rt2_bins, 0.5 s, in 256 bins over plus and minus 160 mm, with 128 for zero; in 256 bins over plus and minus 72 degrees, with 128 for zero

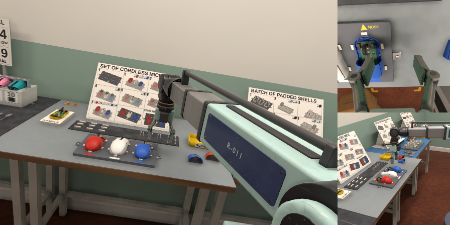R 286 -632 869, 1 1 -100, -100 -1 -1, 71. Camera 290 207 1275, -2 -94 -33, -99 -3 16

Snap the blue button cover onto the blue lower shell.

0 33 132 124 128 128 128 67
